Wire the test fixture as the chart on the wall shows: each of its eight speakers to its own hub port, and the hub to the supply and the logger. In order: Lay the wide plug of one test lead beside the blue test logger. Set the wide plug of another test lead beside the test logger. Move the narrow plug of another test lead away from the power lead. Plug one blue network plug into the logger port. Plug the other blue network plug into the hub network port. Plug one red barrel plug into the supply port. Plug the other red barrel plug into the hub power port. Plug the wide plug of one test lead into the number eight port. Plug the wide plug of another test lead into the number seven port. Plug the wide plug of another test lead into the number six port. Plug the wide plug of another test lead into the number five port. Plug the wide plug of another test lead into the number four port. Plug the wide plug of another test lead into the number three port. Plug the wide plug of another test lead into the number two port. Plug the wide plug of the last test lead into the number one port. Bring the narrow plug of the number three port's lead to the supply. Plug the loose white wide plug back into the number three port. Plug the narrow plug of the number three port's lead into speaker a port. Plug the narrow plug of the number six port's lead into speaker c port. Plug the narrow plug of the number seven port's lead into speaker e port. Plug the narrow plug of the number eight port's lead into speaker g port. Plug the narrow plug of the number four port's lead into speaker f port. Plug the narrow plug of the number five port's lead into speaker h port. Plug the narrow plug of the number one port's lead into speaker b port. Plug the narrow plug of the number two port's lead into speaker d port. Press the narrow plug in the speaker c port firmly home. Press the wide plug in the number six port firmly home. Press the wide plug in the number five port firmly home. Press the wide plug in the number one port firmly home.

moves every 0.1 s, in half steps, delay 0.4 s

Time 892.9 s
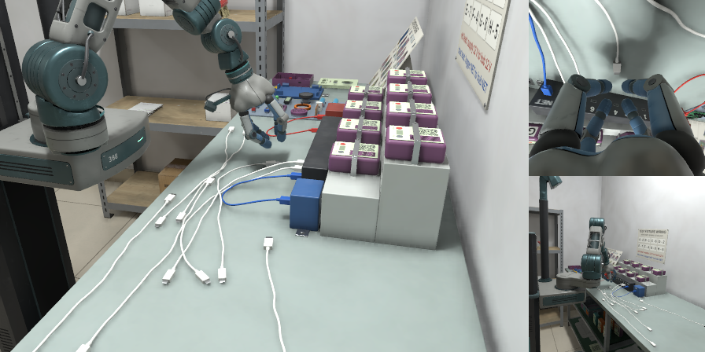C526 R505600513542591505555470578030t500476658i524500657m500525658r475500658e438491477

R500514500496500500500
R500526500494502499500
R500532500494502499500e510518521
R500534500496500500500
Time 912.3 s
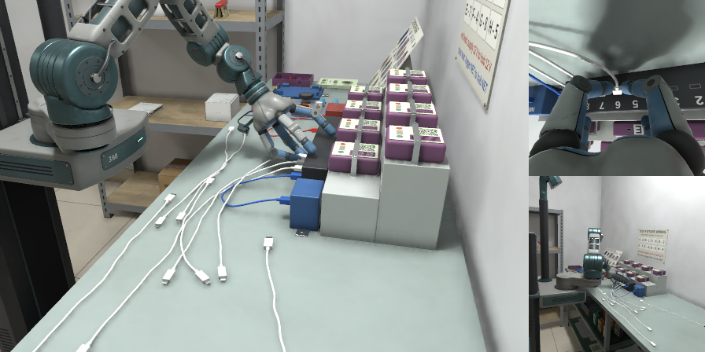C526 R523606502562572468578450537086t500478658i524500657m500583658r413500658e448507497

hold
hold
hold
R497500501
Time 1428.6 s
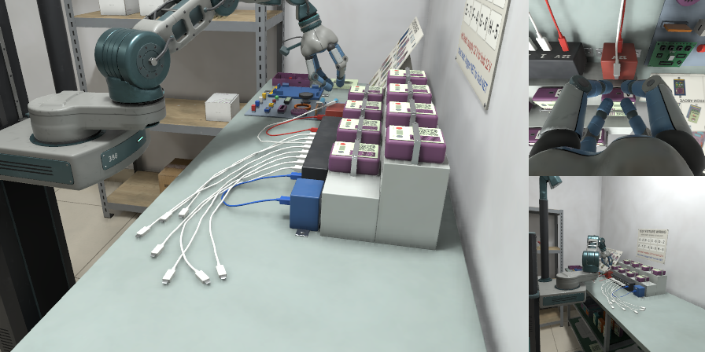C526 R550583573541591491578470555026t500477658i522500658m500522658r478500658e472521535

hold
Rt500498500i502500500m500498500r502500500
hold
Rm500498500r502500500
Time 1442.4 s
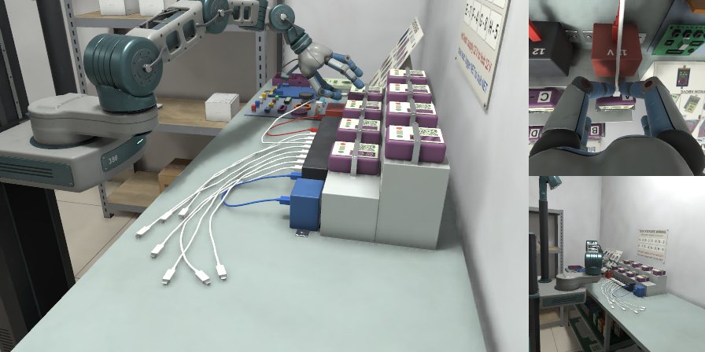C526 R555589573566575491564450558081t500483656i518500657m500583657r413500657e466531531

R512498490511500497500
R511498488508502497500
R513502493498502499500
R512502495496502500500
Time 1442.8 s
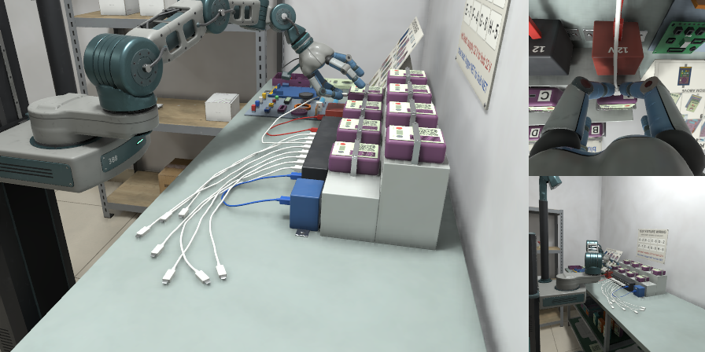C526 R556589573566575489564452559081t500483656i518500657m500583657r413500657e467530532

hold
hold
hold
hold
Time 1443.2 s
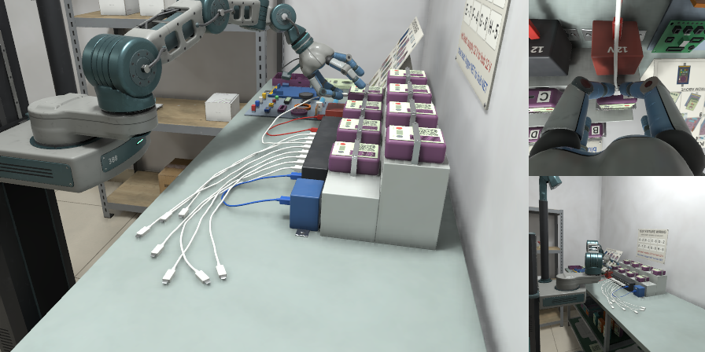C526 R556589572566575492564449558081t500483656i518500657m500583657r413500657e467530530

R510502494
hold
R512502495
hold
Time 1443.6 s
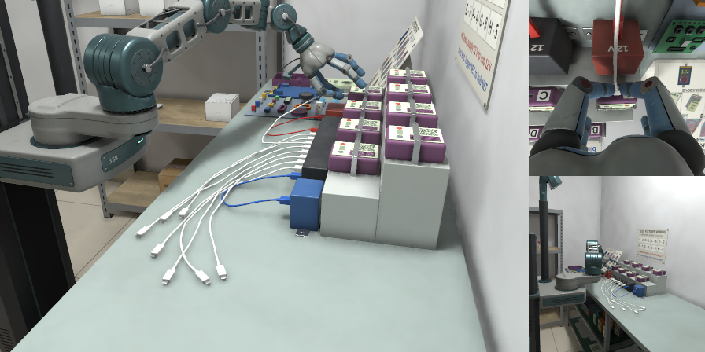C526 R556589572566575491564450558081t500483656i518500657m500583657r413500657e467530531

hold
R509500496
R506500496
R504500500
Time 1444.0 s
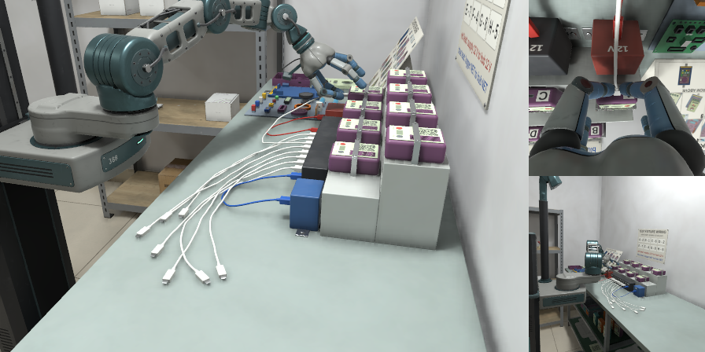C526 R557589572566575491564450558081t500483656i518500657m500583657r413500657e467530531

R502500501
hold
hold
Rt500489500i508500499
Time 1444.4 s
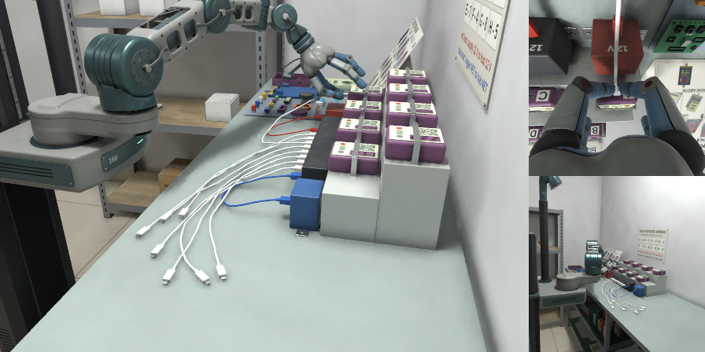C526 R557589572566575491564450558081t500483656i518500657m500583657r413500657e467530531

Rt500486499
Rt500487498
Rt500494500i509500499
Rt500502502i504500501
Rt500505503i501500502
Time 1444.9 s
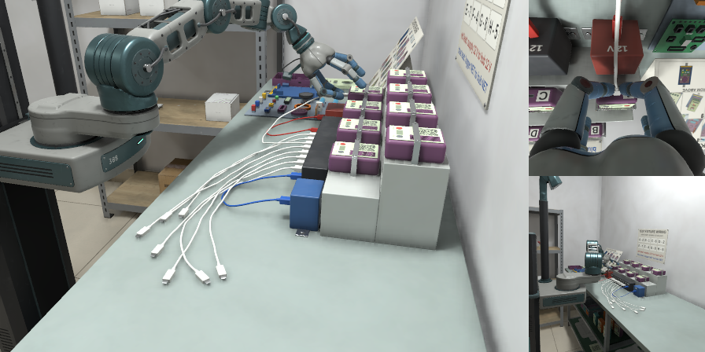C526 R557589572566574491564450558085t500478655i521500656m500583657r413500657e467530531

Ri498500502
R500500500
hold
Ri499500500
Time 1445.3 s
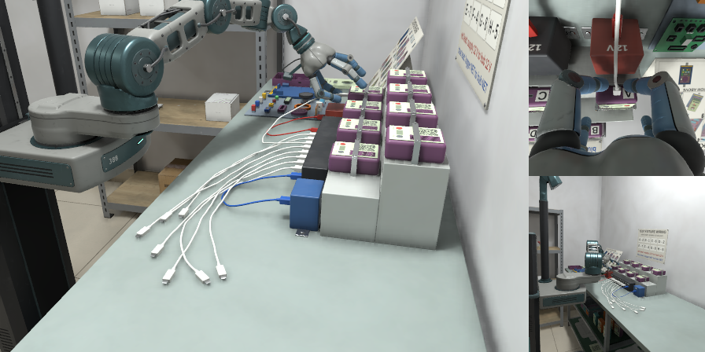C526 R557589572566574491564450558093t500471656i529500656m500583657r413500657e467530531

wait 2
R497496501
R496488500
R495478502499500506500
R495472502500502513500
R496466503502504526500
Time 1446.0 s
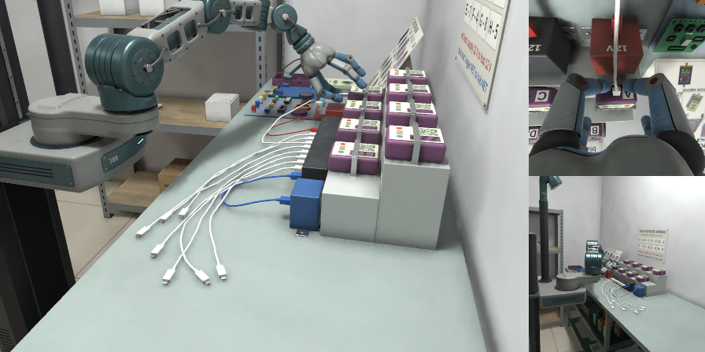C526 R557589572566574491564450558090t500474657i526500657m500583657r413500657e467530532

R499464502504504536500
R502468501504504536500
R502476501503504533500
R502478501503504529500
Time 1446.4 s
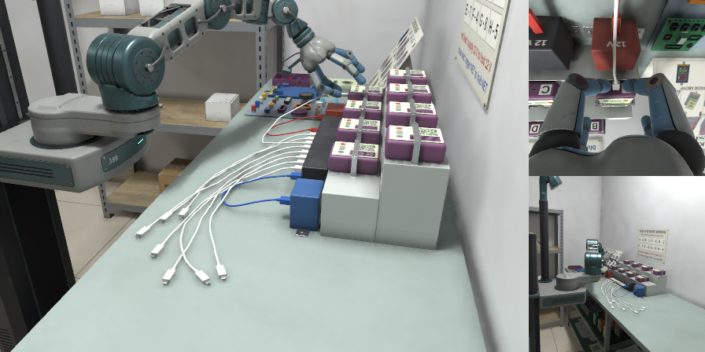C526 R556585573561579491568454557090t500474657i526500657m500583657r413500657e469526534

R504482502503504524500
R500486500503502517500
R497492496502502510500
hold
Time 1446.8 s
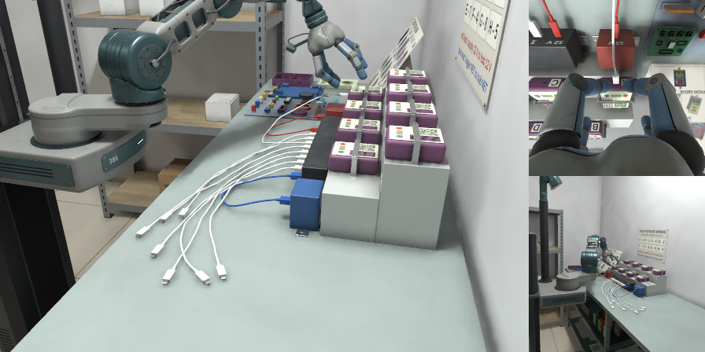C526 R555578573539592492579471554090t500474657i526500657m500583657r413500657e476521541

hold
R500502500
hold
hold
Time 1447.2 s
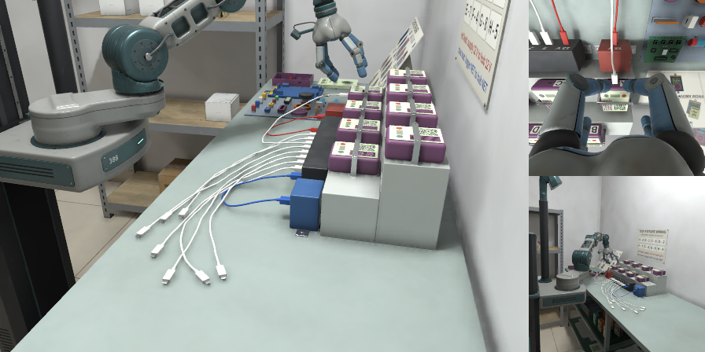C526 R555576574528596493583479552090t500474657i526500657m500583657r413500657e476520547

hold
hold
hold
Re496490500
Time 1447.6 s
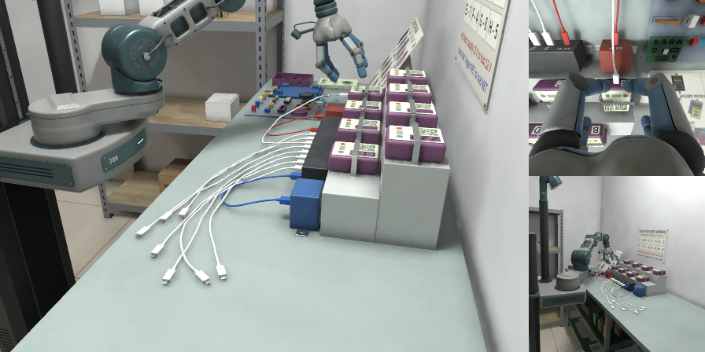C526 R555576573528596493583479552090t500474657i526500657m500583657r413500657e476520547

hold
Re490488506
Rt500502500i498500500m500497500r503500500
R497498489498500499500t500504500i496500500m500488500r513500500e482474495
R490498472498502499500m500488500e475448478
R477496448501506498500m500488500r512500500e465426459
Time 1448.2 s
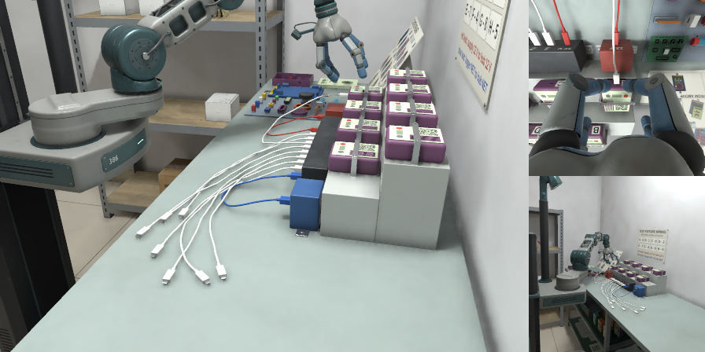C526 R555576573528596493583479552090t500474657i526500657m500583657r413500657e475518548

R467498425501508498500m500488500r512500500
R460500408501512498500m500488500r512500500
R454500400500516500500m500488500r512500500
R454502398500518500500m500488500r512500500
